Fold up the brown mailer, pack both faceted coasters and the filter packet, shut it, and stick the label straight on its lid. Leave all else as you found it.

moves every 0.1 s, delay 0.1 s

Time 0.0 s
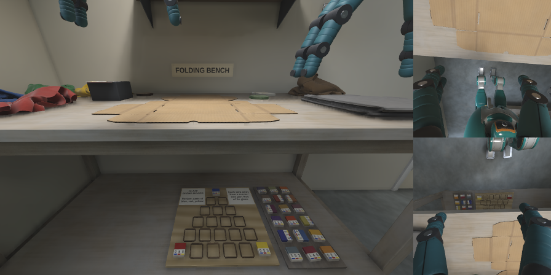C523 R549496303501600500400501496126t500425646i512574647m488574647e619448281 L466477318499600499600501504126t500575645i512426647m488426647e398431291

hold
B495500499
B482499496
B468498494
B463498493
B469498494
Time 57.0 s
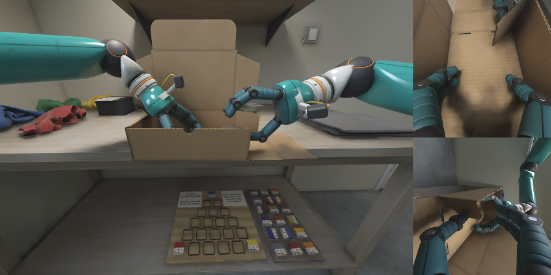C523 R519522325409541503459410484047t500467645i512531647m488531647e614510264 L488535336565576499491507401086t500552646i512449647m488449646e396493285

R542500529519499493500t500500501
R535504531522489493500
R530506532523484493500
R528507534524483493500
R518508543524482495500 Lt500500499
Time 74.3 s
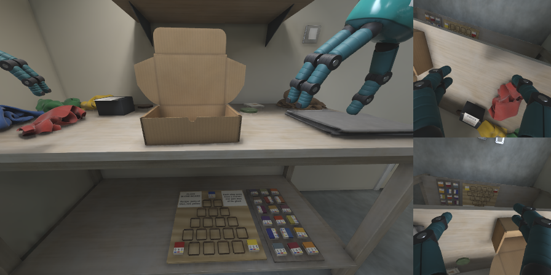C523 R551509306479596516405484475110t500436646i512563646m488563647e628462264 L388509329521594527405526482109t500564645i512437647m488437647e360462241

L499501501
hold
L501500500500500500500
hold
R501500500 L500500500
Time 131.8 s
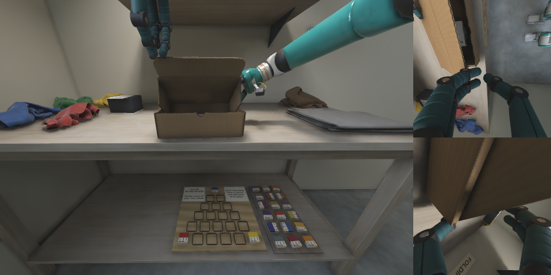C523 R512518382416553507452430448080t500451646i512548647m488548647e568470306 L479486329497600508502508400003t500511646i512490646m488490646e413445296

L560509500497495497500
L566512501
L562512502
L538507501
L513502500
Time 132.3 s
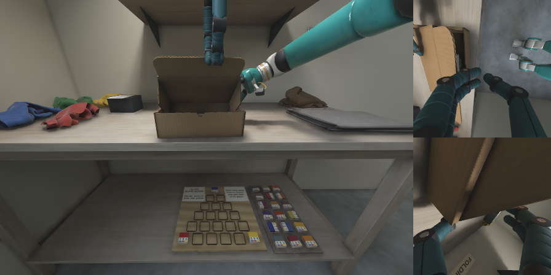C523 R512518382416553507452430448080t500451646i512548647m488548647e568470306 L508491330499600505506505400003t500511646i512490646m488490646e439447301

L500500500
hold
hold
hold
R500500500501500500500 L502505504
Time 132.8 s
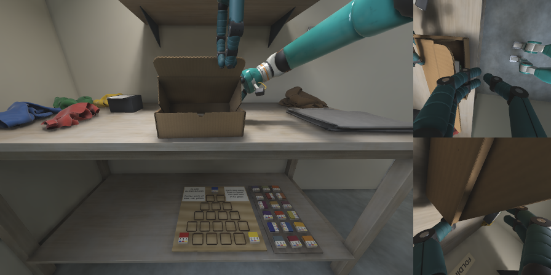C523 R512518382416553507452430448080t500451646i512548647m488548647e568470306 L508491330500600506506506400003t500511646i512490646m488490646e440447301

R500500499502499500500 L504511507
L504515503
R500501499502499500500 L502517498e499505501
R500502500 L501521497i500498501
L500525499499500500500m500497501
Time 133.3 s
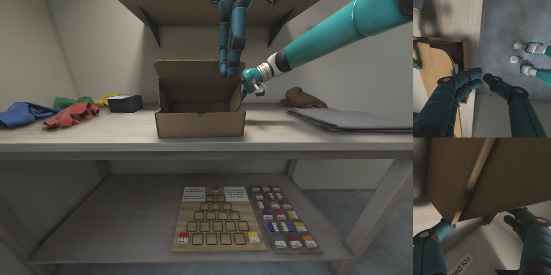C523 R512518382415553507452432445080t500450646i512548647m488548647e570469306 L510497330500600506506506400001t500511646i512492646m488493646e440450302

L499527502i500496502
L499527506i500494502m500494502
Rt500504500 L499528511i500492503m500491503
Rt500507500 L499527516i500489503m500489503
Rt500508500 L499524520i500488504m500488504
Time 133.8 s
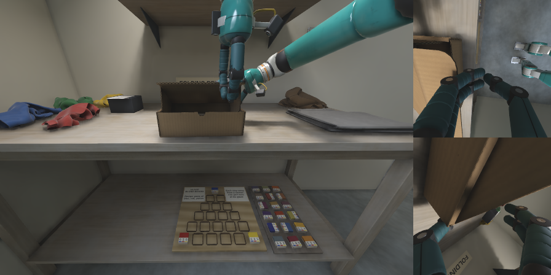C523 R513518383415552508453432444084t500446645i512549647m488548647e569470306 L510511331500600506506506400000t500511646i512496645m488496645e440457303

Rt500508500 L498518520i500487503m500487503
Ri500497500m500497500 L498510513m500489503
Rt500509501i500493500m500494500 L499503506i500491502
Rt500513500i500488500m500490500 Li500494501
Rt500512500 Li500496501m500497501
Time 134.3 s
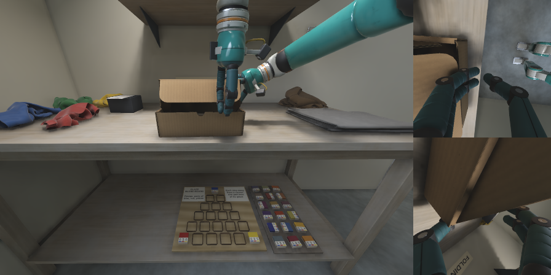C523 R513518382415553507453431445078t500452645i512550647m488544647e569470306 L510516336500600505506505400008t500511646i512486648m488486648e441460303

Rt500508500i500490500m500496500 Li500497501m500498500
Rt500503500i500494500m500501500 Li500498501m500499500
Rt500500501i500496500m500504500 L499500502i500499501m500500499
Rt500499500i500497500m500505500 L498502505498501500500i500499500m500501500
Rt500499500i500498500 L497504509496503499500i500500499m500501500
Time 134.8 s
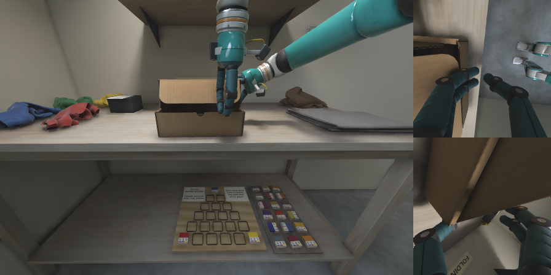C523 R512518382415552507453431445074t500453645i512547646m488542647e569470306 L509517337500600503505503400006t500511646i512488647m488488647e442461303

Rm500503500 L498504512496502499500m500501500
R499502499t500499500i500499500 L498503512i500499500
R500503497503498499500m500502500 L499505507499500500500i500499501
R500504496507497499500 L499508502498500500500m500500499
R501506495509496498500 L499510499i500499500m500499500
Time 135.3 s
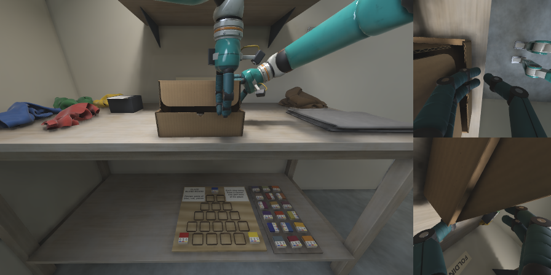C523 R512518382415552509454435439077t500452645i512547646m488545647e572468305 L509520339501600499503499400004t500511646i512489647m488491646e444463303

R501506495510495498500 L500510498498500500500m500499500
R502507494510494498500t500501500i500498500m500499500 L499510499498500500500m500498501
R502508494509493498500i500500501m500502500 L499508499498500500500i500499500
R502508495506495498500t500499500i500501500m500503500 L500505500
L500501502499499500500
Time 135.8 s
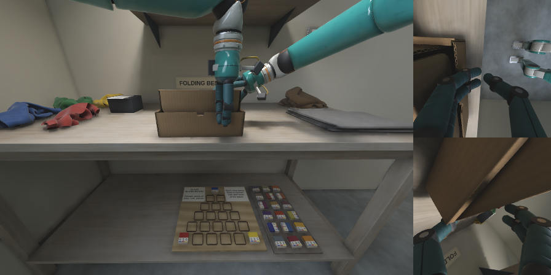C523 R513519380415552510457444429078t500452645i512548647m488547647e576467305 L509524337501600497503497400003t500511646i512491646m488491646e444466303

hold
Li500497501m500497501
L499499502
L499501499
Ri500499501 L499502496500501500500i500497501e498497501
L499499492502501501500i500497501m500497500
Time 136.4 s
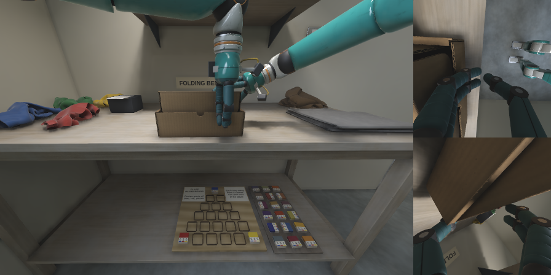C523 R513519380415552510458444429080t500451645i512549646m488547647e577467304 L509525337501600496503496400003t500511646i512491647m488490647e443466303

L499495488504500500500i500497501
Ri500498500 L500495484504500500500i500500499m500500499
R501504498502498499500 L500494485504500500500i500501499m500502500
R502506497506496498500i500498500 L496486491506500500500i500502499
R503507496511494497500 L491477497507500500500i500501500
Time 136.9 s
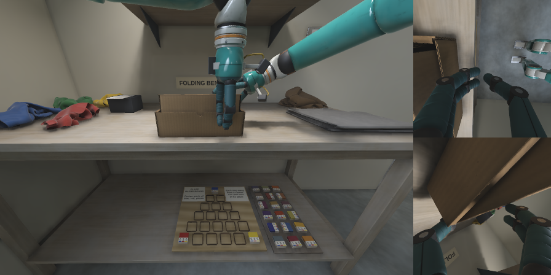C523 R513520380415552509459446427080t500451645i512549647m488547647e577467304 L509522330500600504502504400005t500511646i512489646m488489647e437463303

R503507495513492497500i500497500 L488471500508500501500
R503508495513492498500 L488471500507500501500
R504508496513492498500 L488472500507500500500
R504508497512492498500i500497500 L489474500507500500500
R503505498508495498500 L494484500
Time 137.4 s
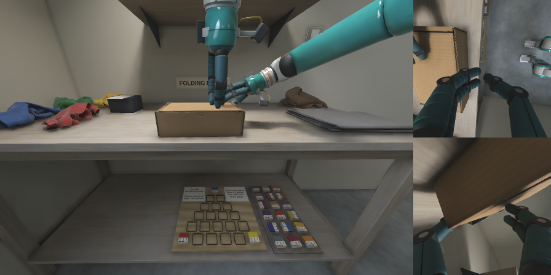C523 R514522378415552510468465412080t500451645i512549647m488547647e580468303 L502507330500598518502518402004t500511646i512490647m488490647e429454302

R502505499i500496500 L498494501
L500500501500500500500
R502506499501499499500
R502506499i500495500
hold
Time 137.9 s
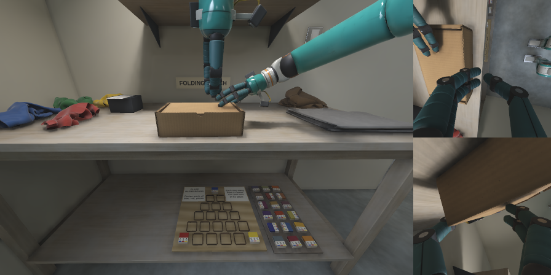C523 R514522378415552510470468410080t500451645i512549646m488547647e581469303 L501504330500598521502521402004t500511646i512490647m488490647e429453302

R502504500t500504500i500493500m500496500 L497500502501500500500t500504500i500496500m500496500
R502496502t500511500i500487500m500488500 L477501513505500500500t500509500i500491500m500491500e479496496
R503485503501500498500t500511500 L455501525509500500500
R509468498500502496500t500497500i500488500m500488500 L444500531511501500500
R514458487498505493500i500488500m500488500 L443501531511501500500
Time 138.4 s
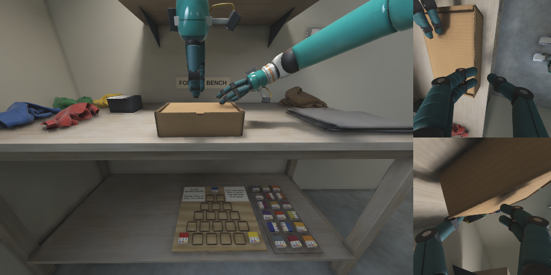C523 R517513377418556511467469411061t500457646i512536647m488534647e584463302 L483505341500594533502533406021t500520646i512481647m488482647e415452298

R509464477496509487500i500488500m500488500 L449501528510500500500
R499476471494513482500i500488500m500488500 L453501525509500501500e464501483
R495486476494512484500i500488500m500487500 L452501526509501501500e465500481
R497494488i500488500m500489500 L447501529510501500500e465503479
Rt500506500i500499499m500498499 L445502531511500500500e464505476
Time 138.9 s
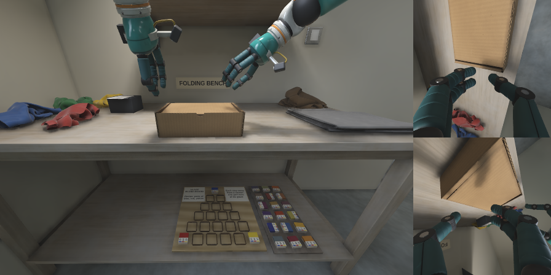C523 R518504367434573519447473420050t500452645i512520647m488518647e591437295 L458505355500588548500548412022t500520646i512481647m488481647e394454288

Rt500514499i500496498m500495497 L445501532512500500500e468504476
R500499500500500500500t500507500i500496500m500497500 L444501531512500500500e472505477
Rt500511500i500497501 L443501531511501500500e476505478
Rt500512500i500497501 L443501532511501500500e479505479
Rt500512500 L444501532512501500500e483505482
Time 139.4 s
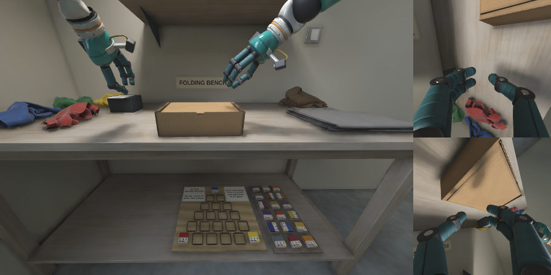C523 R518503367434573519447473420031t500467645i512516647m488514647e591437295 L428505372501576565500565424022t500520646i512481647m488481647e380456276

Rt500512500 L444503531512500500500
Rt500512500 L444501531512500500500
Rt500506500i500499500m500499500 L444501531511500500500
Rt500505498i500494498m500495498 L444502531511501500500
Rt500503500i500499500m500501500 L456502524509501500500
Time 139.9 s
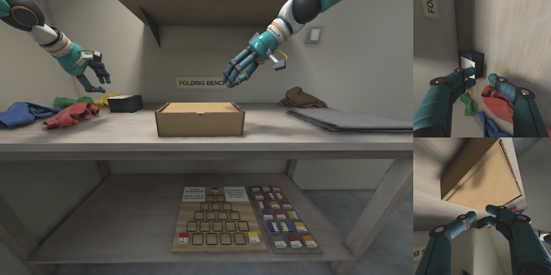C523 R518504367434573519447473420013t500482645i512512646m488512646e591437295 L395506391502560580499580440022t500520646i512481647m488481647e375461272

Rt500503499i500498499m500498499 L478500512505500500500
R500500500t500508497i500496498m500495498 L496499503
Rt500501501i500502501m500502501
Rt500501500i500500501m500499500
Rt500505499i500496499m500497499
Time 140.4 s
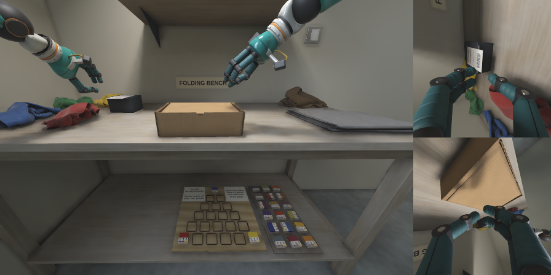C523 R518504367434573519447473420008t500486644i512512646m488511646e591437295 L392506392502557582499582443022t500520646i512481647m488481647e375463272

Rt500499501i500502501m500503501
R500501500
hold
hold
hold
Ri500501500 B504500500
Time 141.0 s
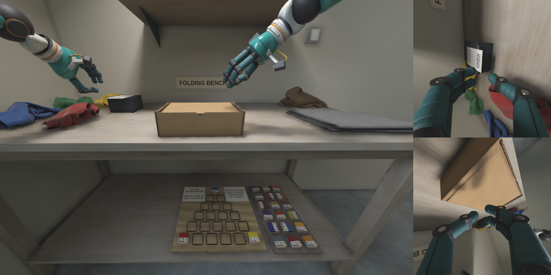C523 R518504367434573519447473420011t500485645i512513647m488514647e591437295 L392506392502557582499582443022t500520646i512481647m488481647e375463272

B514500500
B524500500
B524500500
B514500500
hold
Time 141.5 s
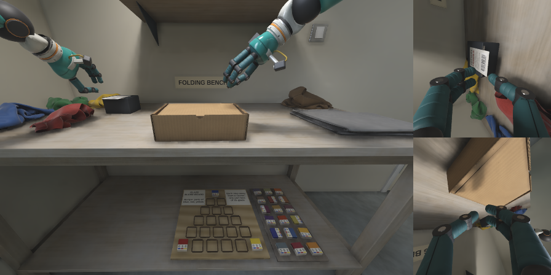C524 R518505367434573518447472420012t500485645i512514647m488514647e591437293 L392507392502558581499581442022t500520646i512481647m488481647e375463271

hold
hold
hold
hold
hold
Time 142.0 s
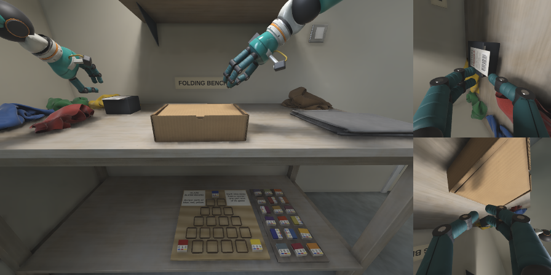C523 R518504367434573519447472420012t500485645i512514647m488514647e591437295 L392506392502558582499582442022t500520646i512481647m488481647e375463272

hold
L499512505509500500500
L499524511517500500500e498537496
L502530513520501499500e502559495
L500527513521501499500e509571494
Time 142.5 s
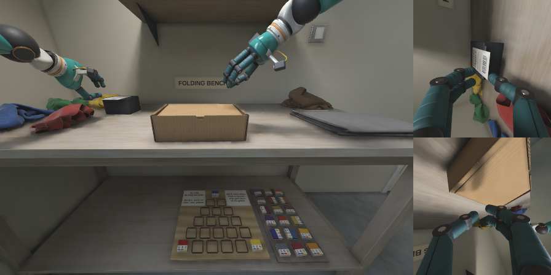C523 R518504367434573519447473420012t500485645i512514647m488514647e591437295 L392513396503541591499591459022t500520646i512481647m488481647e375476271

L498524512518500500500e516563496
L497515514e517534505
L499505518e516508514
L501503519e516497518
L501502515e513496515
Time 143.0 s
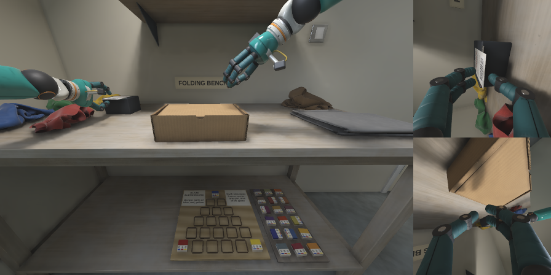C523 R518504367434573519447473420012t500485645i512514647m488514647e591437295 L392520405503526596499597474022t500520646i512481647m488481647e383491275

L500500508e507497508
L500501502500500500500e502500502
hold
hold
Lt500495500i500505500m500506500
hold
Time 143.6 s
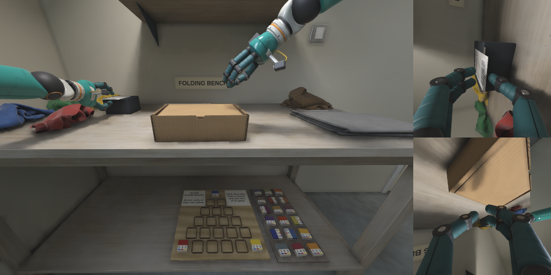C523 R518504367434573519447473420012t500485645i512514647m488514647e591437295 L392520407503526597499597474022t500520646i512481647m488481647e385491277

Lt500495500i500505500m500506500
Lt500495500i500505500m500506500
Lt500495500i500505500m500506500
Lt500495500i500505500m500506500
Lt500495500i500505500m500506500
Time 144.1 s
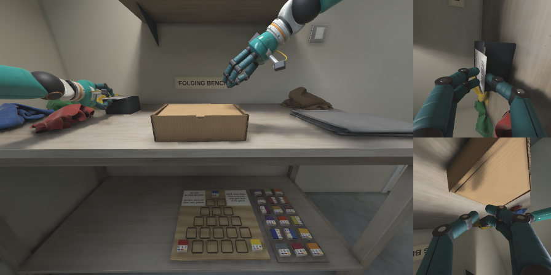C523 R518504367434573519447473420012t500485645i512514647m488514647e591437295 L392520407503526597499597474005t500512646i512489647m488491647e385491277

Lt500495500i500505500
Lt500495500i500505500m500502499
Lt500495497i500503498m500506497
Lt500489494i500508496m500511495
Lt500485491i500511494m500515493
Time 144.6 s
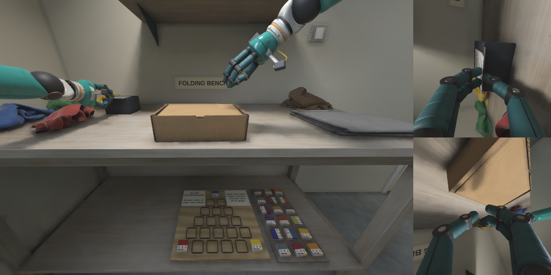C523 R518504367434573519447473420012t500485645i512514647m488514647e591437295 L392520407503526597499597474000t500508646i512493646m488493647e385491277

hold
Lt500485492i500511495
hold
hold
L500497500
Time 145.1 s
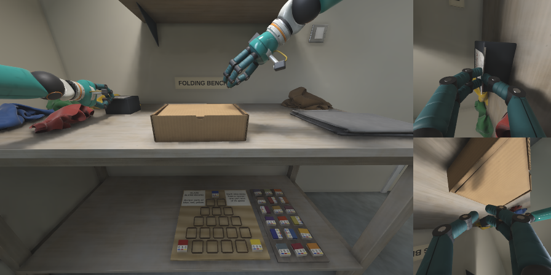C523 R518504367434573519447473420012t500485645i512514647m488514647e591437295 L392520407503526597499597474000t500507645i512494646m488494647e385491277

L500487500
L501476503499500500500
L502468506496500500500
L502463507494500500500
L500461505492500500500e501439510
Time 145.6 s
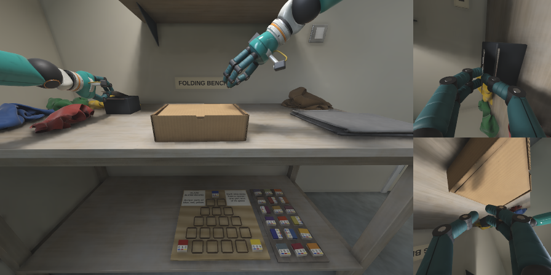C523 R518504367434573519447473420012t500485645i512514647m488514647e591437295 L393509409503529596499596471000t500507645i512494646m488495647e384477280

L500462502492500500500e504439508
L498472500495500500500
L500490499
hold
hold
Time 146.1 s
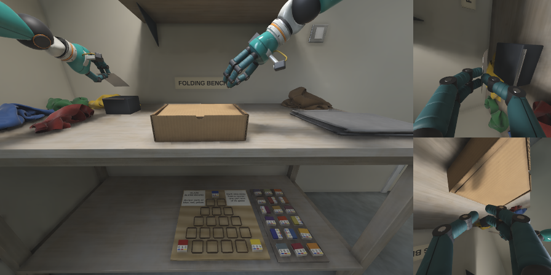C523 R518504367434573519447473420012t500485645i512514647m488514647e591437295 L392495410503537593499593463000t500507645i512494646m488495647e385460282

hold
hold
hold
hold
hold
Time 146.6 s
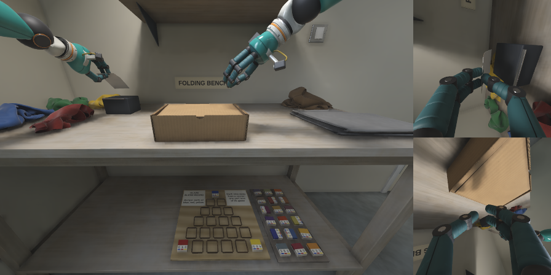C523 R518504367434573519447473420012t500485645i512514647m488514647e591437295 L392496410503537593499593463000t500507645i512494646m488495647e385460282

L513501491499500500500
L526501482
L530499478500499500500e485514486
L535499475499498500500
L543500469
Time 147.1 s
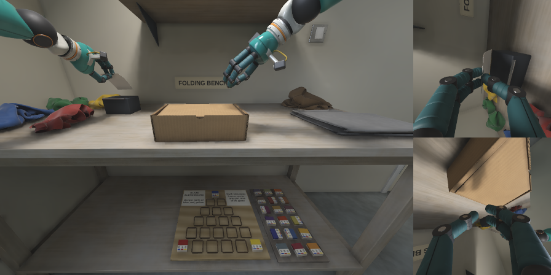C523 R518504367434573519447473420012t500485645i512514647m488514647e591437295 L405496401502539592500592461000t500507645i512494646m488495647e379464277

L549500465499499500500
L551501464499499500500
L551501464499499500500
L552501464499499500500e505502506
L552501464498499500500
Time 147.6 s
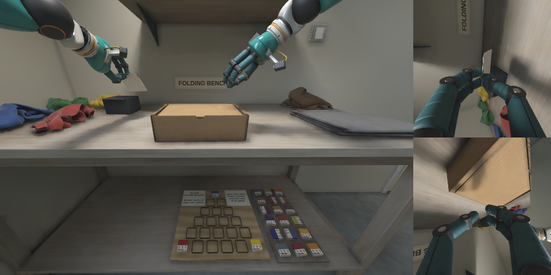C523 R518504367434573519447473420012t500485645i512514647m488514647e591437295 L429496383500540592500592460000t500507645i512494646m488495647e379467276

L552501464498499500500
L551501464498499500500
L550502464e525506521
L550501465499498500500e528506523
L551501465498498500500e536508526
